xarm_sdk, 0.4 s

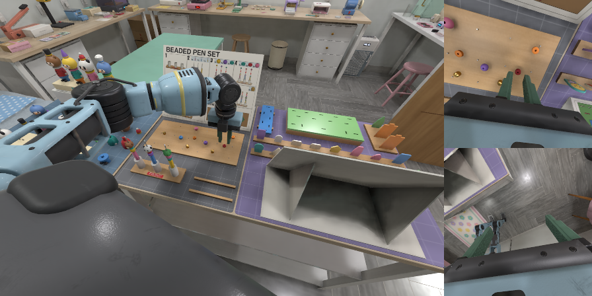R 390 -467 352, 0 0 -100, 0 -100 0, 110. L 596 264 41, -1 1 -100, 27 -96 -1, 22. Base. Head 30 48. Camera 184 39 514, 58 33 -74, 50 -87 0
right.set_servo_cartesian([389.5, -467.1, 352.1, -179.9, 0.0, 0.0])
right.set_gripper_position(850)
left.set_servo_cartesian([595.6, 264.2, 40.9, -179.5, 0.4, 15.5])
left.set_gripper_position(172)
base.move(0.0, 0.0, 0.0)
head.move(29.9, 48.1)

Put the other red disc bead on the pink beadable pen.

left.set_servo_cartesian([595.9, 264.5, 29.2, -179.5, 0.4, 15.6])
base.move(0.0, 0.1, 0.0)
head.move(29.7, 48.1)
